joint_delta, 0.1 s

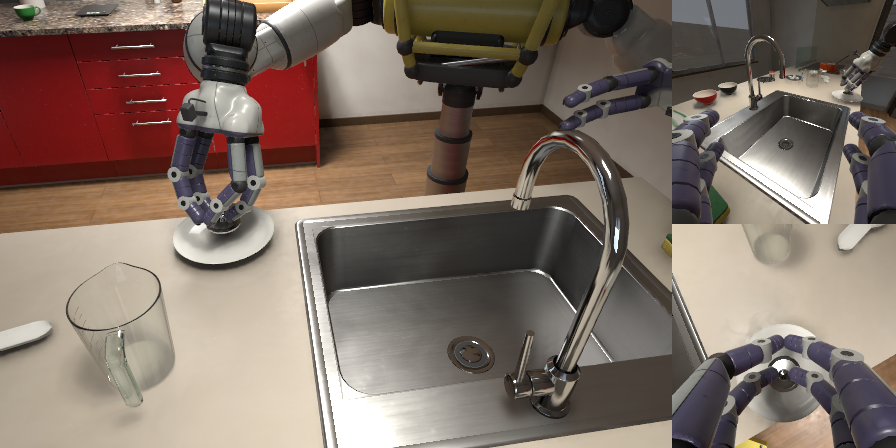R joints 72 34 -46 83 -128 99 -55, 941 -399 932, 43 -2 -90, -5 -100 0, 0, tips 29 -11 234, 29 12 235, -29 20 235, -29 -22 235. L joints 15 57 4 139 -115 53 -75, 666 330 1060, 79 -56 -25, -58 -82 1, 202, tips 29 117 235, 29 -117 234, -29 -117 234, -29 117 234. Torso joints 506. Camera 1593 34 1454, -77 -23 -60, -28 96 -1

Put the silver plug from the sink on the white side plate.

R487503496504496487503501t500502499i500497499m500495499r500505499
